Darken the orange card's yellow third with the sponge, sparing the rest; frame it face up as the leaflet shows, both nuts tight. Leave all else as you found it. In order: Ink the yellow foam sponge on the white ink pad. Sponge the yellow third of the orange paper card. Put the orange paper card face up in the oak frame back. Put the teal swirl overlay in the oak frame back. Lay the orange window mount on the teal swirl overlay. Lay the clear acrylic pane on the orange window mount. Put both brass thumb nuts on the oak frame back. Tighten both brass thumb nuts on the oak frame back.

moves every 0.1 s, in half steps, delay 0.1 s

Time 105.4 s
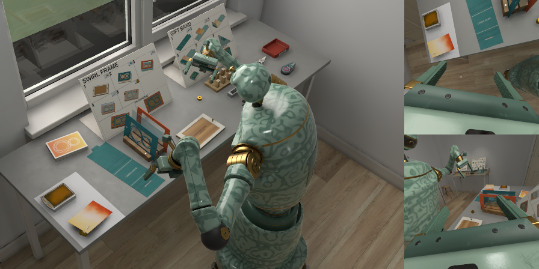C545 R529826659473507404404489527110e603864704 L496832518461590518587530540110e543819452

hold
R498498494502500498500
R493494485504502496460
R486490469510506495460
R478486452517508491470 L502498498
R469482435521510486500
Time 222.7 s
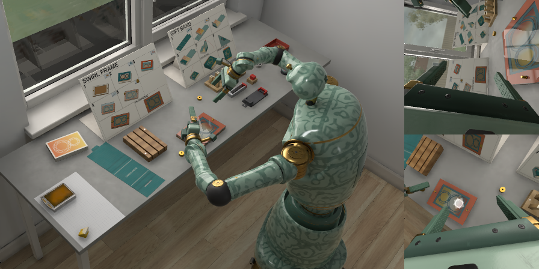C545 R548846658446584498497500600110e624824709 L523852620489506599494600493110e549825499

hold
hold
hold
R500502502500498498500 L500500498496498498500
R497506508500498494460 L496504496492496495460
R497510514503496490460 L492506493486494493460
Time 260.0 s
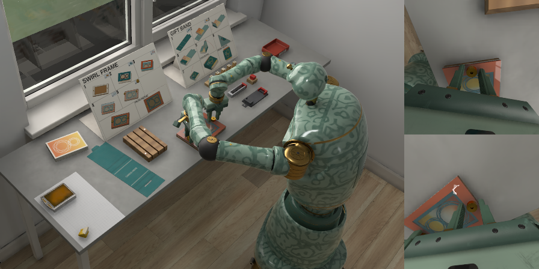C545 R550880649500600500577500563033e607823694 L525880615500600500437500577033e540818544

R502498498500398500500 L500498498500398500500
R502498500498398500500 L500500498500396498500
R502498500498398500500 L502500500500398500500
R500498500500404500500 L502500500500406500500
R500498498500440500500 L502498498500440500500
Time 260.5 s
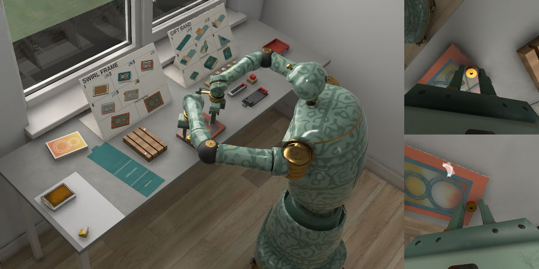C545 R550880649500600500494500600033e607817694 L525881615500600500400500494033e540823544

R500498500500486500479 L500498498500486500479
R502498500500542500500 L502498500500542500500
R502498500500586500500 L500498500500586500500
R502498498500604500500 L500498500500604500500
R502498498500606500500 L502498500500606500500
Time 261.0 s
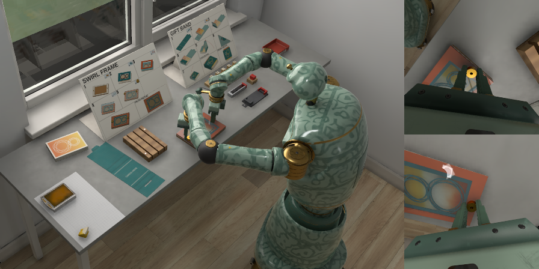C545 R550880649500600500537500593021e607819694 L524881615500600500407500537022e540820544

R500498498500606500500 L502498500500606500500
R500498500502606500500e500528498 L504498500500606500500
R500498498502606500500 L504498500500606500500
R500498498500608500500 L504498500500608500500
R500498498500608500500 L502498500500608500500
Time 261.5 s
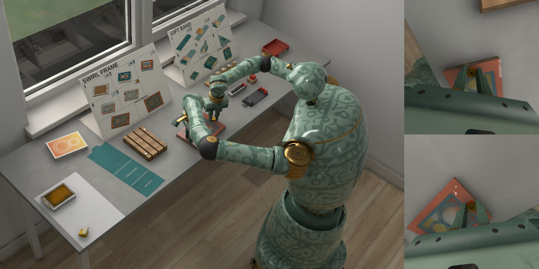C545 R550880649500600500598500519021e607826694 L524881615500600500481501598022e540816545

R500498498500606500500 L502498502500608502500
R500498498500606500500 L502498502502606502500
R500498498500606500500 L502498500502606500500
R500498498500606500500 L502498500500606500500
R500498498500606500500 L502496500500608500500
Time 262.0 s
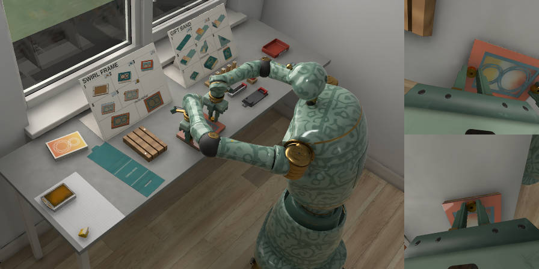C545 R550880649500600500569500427021e608833693 L525881615500600499573500569022e541812545

R502498498500606500500 L502496500500606500500
R502498498500598500500 L502496500502598500500
R502498500500562500500 L502498500502562500500
R500498500500522500500
L500496498
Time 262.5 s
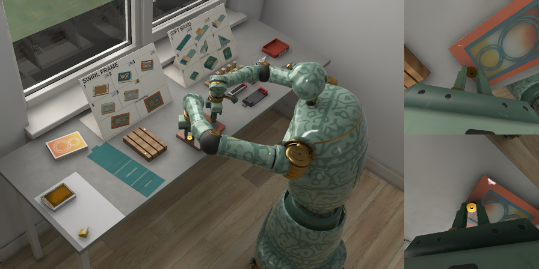C545 R550880649500600500508500400021e608837692 L525881615500600500600500508022e541810546

L500496498500500500500
R502498500
hold
R502498500502498500513 L500498500500498500511
R502498500502486500500 L500498500500486500500
R502498500500468500500 L502498498500470500500
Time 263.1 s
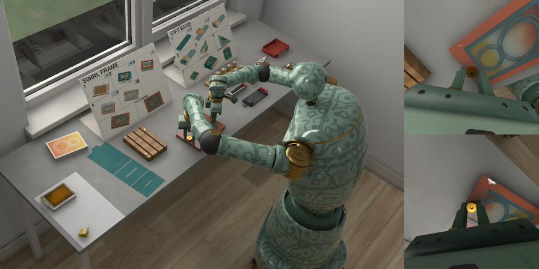C545 R550880649500600500510500400033e608837692 L524881615500600500599500510033e541810546

R502498500500440500500 L502498498500440500500
R502498500500412500500 L502500498500412500500
R502498498500400498500 L502500500500400500500
R500498500500398500500 L502498500500398500500
R500498500500398500500e500484504 L500498500500398500500
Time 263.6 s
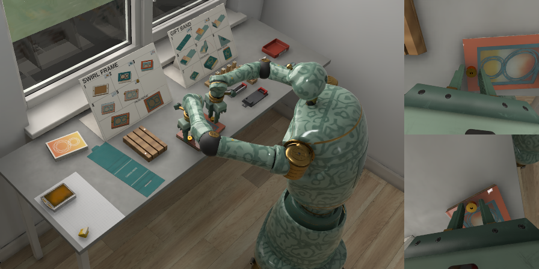C545 R550880649500600500572500431034e607831693 L525881615500600500569500572033e541813545

R502500500500398500500 L502498498500396500500
R502500498500398500500 L500500498500398500500
R502498498500398500500 L502498500500398500500
R500496500500398500500 L502500500500398500500
R500498500498398500500 L502500500500398500500
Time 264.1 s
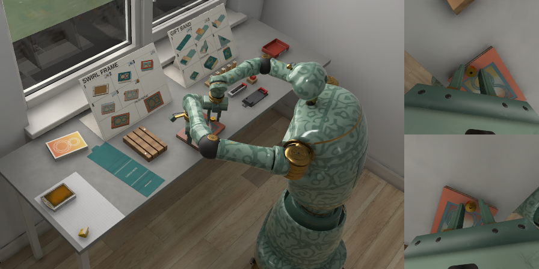C545 R550880649500600500598500520034e607825694 L525881615500600500480500598033e540816545

R502498500498398500500 L500498498500398500500
R502498500500398500500 L500498498500398500500
R502498498500398500500 L502498498500398500500
R500498498500398500500 L502500498500398500500
R500498500500398500500 L500500500500398500500e500526500
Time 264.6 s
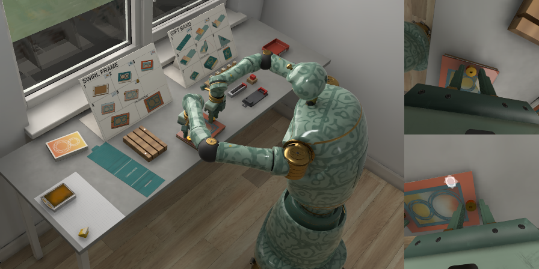C545 R550880649500600500539500592034e607819694 L525880615500600500408500540033e540820544

R502498500500404500500 L500498500500404500500
R502498500500440500500 L502500498500440498500
R500498500500488500479 L502498498500486500479
R500498498500542500500 L500498500500542500500
R502498498500584500500 L500498500500586500500
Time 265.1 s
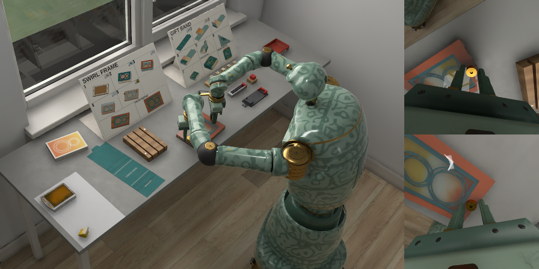C545 R550880649500600500491500600021e606817694 L525881615500600500400500491022e540823544

R502500500500604500500 L502498500500604500500
R502500500500608500500 L502498500500606500500
R502500500500608500500 L502498500500606500500
R502500500500606500500 L500498500500606500500
R502500500502606500500 L500498498500606502500
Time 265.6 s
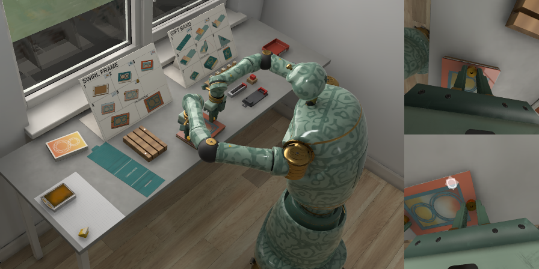C545 R550880649500600500577500564021e607823694 L525881615500600500436500577022e540818545

R502500500502606500500e502528498 L500498498502606502500
R502500500502606500500 L500498498500606500500
R502500502502606500500 L500498500500606500500
R502498502500606500500 L500498498502606502500
R502498500500608500500 L500498498502608502500
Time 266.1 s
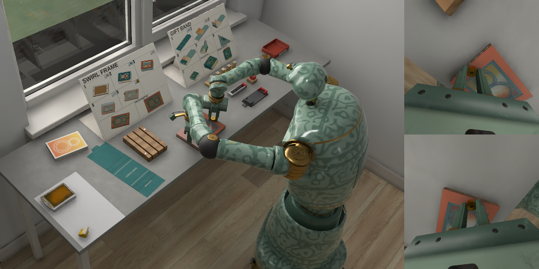C545 R550880649500600500595500470021e607830693 L525881616500600499530501595022e540814545

R502498500500608500500 L498498498500606500500
R502498500500606500490 L498496498500606500500
R502498502502606500500 L500498498500606502500
R502500500500598500500 L500498498500598502500
R502500500500562500500 L500496498500562500500
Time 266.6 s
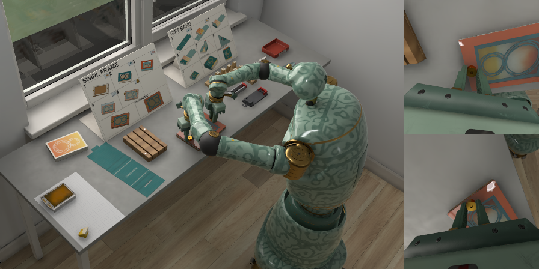C545 R550880649499600500526500403020e608836692 L525881615500600500597500526022e541811546

hold
hold
hold
R502498500500488500513e500502498 L500496500500486500512
R502498500500468500500 L500498500500468500500
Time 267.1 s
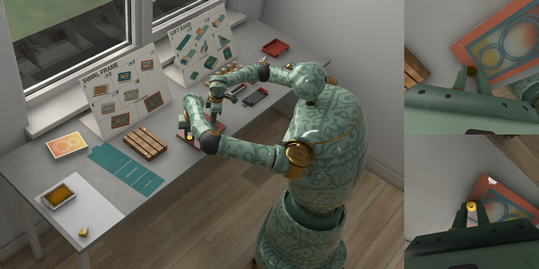C545 R550880649500600500509500400023e608837692 L525881615500600499600500509022e541811546

R502498500500438500500 L502498498500438500500
R502500500500412500500 L502500498500412500500
R500498500500400500500 L500498500500400500500
R500498500500398500500 L500498500500398500500
R500498500500398500500 L502498498500398500500
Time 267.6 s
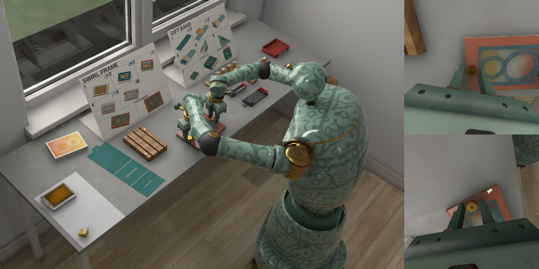C545 R550880649500600500572500431033e607832693 L524881615500600500569500572034e541813545

R502498498500398500500 L502500498500398500500
R502498498500398500500 L500500500500398500500
R502498500500398500500 L502498500500398500500
R500498500500398500500 L502498498500398500500
R500498500500398500500 L502498498500396500500
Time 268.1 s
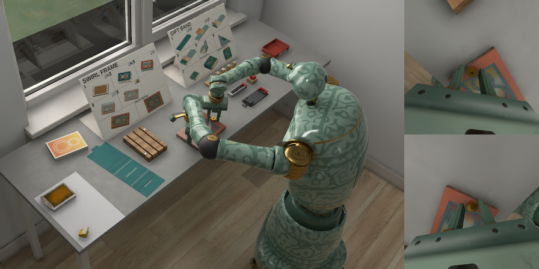C545 R550880649500600500598500520033e607825694 L525881615500600500480500598034e540817544

R500498500500398500500 L500500500500396500500
R502498500498398502500 L500500500500398500500
R502498498498398500500 L502498500500398500500
R502498500500398500500 L502498498500398500500
R500498500500398500500 L500500498500398500500
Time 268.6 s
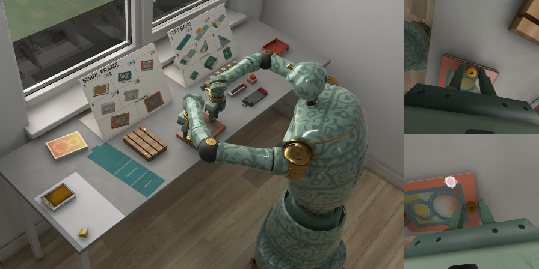C545 R550880649500600500539500592033e607819694 L525881615500600500408500539034e540821544

R500498500500406500500e500490500 L502500498500406498500
R500498498500440500500 L502498500500442498500
R502498498500486500479 L500498500500486500478
R502498500500542500500 L502498500500542500500
R502500500500586502500 L502498500500586500500
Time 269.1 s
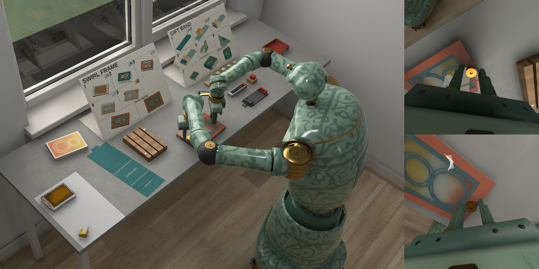C545 R550880649500600500491500600021e606818694 L525881615500600500400500491022e540823544

R500500500500604502500 L502498500500604502500
R500500500500602500500 L502498500500602502500
R500498500500474500500 L502498500500472500500
hold
R502498498
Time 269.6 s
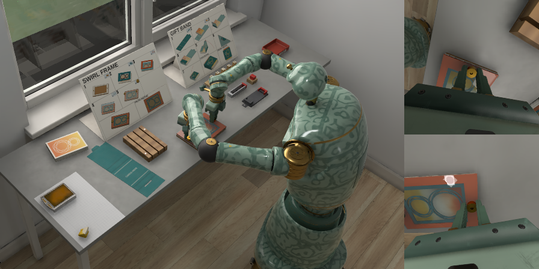C545 R550880649500600500528500596021e607819694 L525881615500600500404500527021e540821544

hold
hold
R502498498500504500500
R502498498500510500500
R502498498500516500500
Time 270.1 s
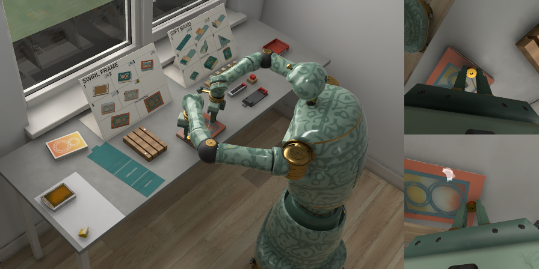C545 R550880649500600500529500596021e607819694 L524881615500600500403500525021e540821544

R502498500500518500500
R500498500500520500500 L502498498
R500498502500520500500
R500498502500520500500
R500498502500520500500
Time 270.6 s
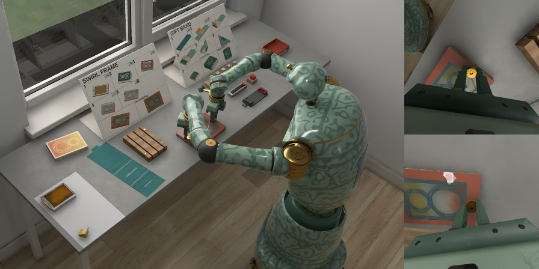C545 R551880649500600500543500590021e607820694 L524881615500600500403500525021e540821544

R500498502502522500500
R500498500502520500500
R500498500500514500500
hold
hold
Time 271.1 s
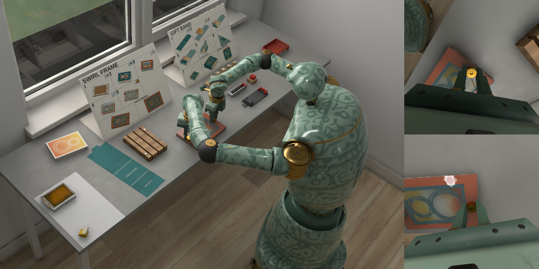C545 R551880649501600499552500585021e607821694 L524881615500600500403500525021e540821544

R500498500502504502510
R500496500502502502506
R502498500500502500500
R502498500
hold
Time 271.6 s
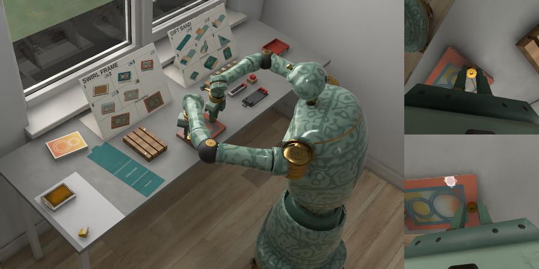C545 R551880649500600500554500584027e607821694 L525881615500600500403500525021e540821544

R500498498500500500485
hold
hold
hold
L502498500500514500500
L502498500500532498500
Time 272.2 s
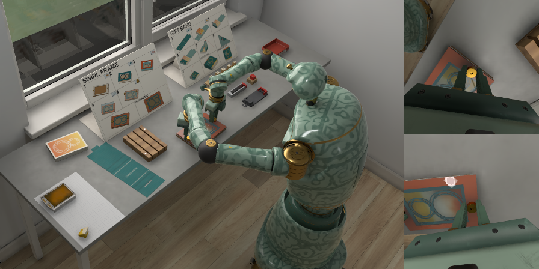C545 R550880649500600500554500584021e607821694 L525881615500600500404500529021e540821544

L502496500500562500500
L502496500500588500500
L502496500500598500500
L502496500502600500500
L502496500502602500500
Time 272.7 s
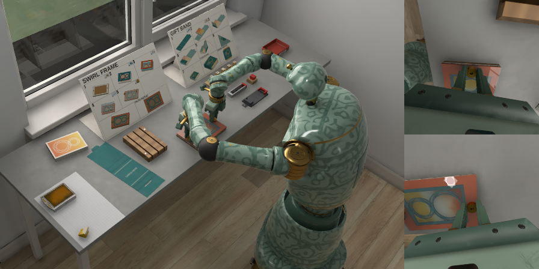C545 R551880649500600500553500585021e607821694 L524881615500600500452500588021e540817544

L502496500502602500500
L502496500502602500500
L502496500502596500500
R502498500500500500500 L502498500500492500500
L502498498
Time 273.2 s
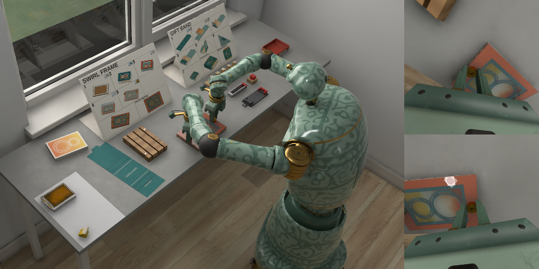C545 R551880649500600500553500585021e607820694 L525881615501600499513501599021e540815545

hold
hold
hold
L500498500500504502500
L500496500502512502500
L502496500502518502500
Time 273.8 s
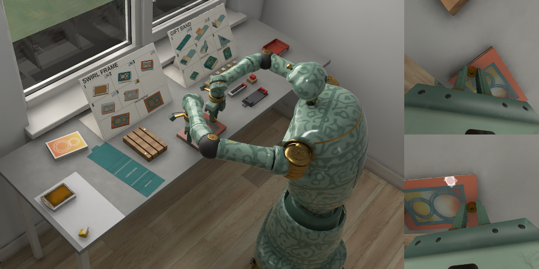C545 R551880649500600500553500585021e607821694 L524881615500600500508500600020e540815545

L502496498500520500500
R500498500 L502496498500520500500
L502498498500520500500
L502498498500520500500
L502496498500522500500
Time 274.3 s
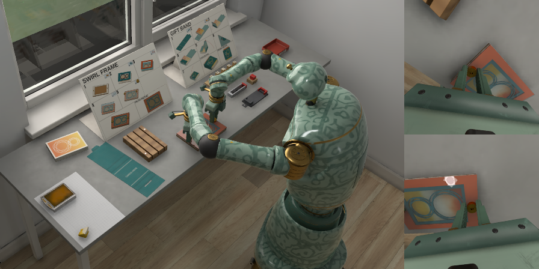C545 R551880648501600499553500585021e607821694 L524881616500600500522500598021e540815545

L504496498500522500500
L504496498500520500500
L502498498500514500500
hold
hold
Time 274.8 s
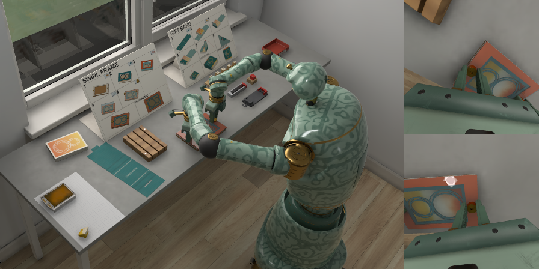C545 R551880648501600499553500585021e607821694 L524881616500600500533500594021e540814545

L502496498
R500498502502500500521 L502496498500504500521
R500496502
R502492500 L502492498
R502482500 L502480500
R502468500500500502500 L502466500
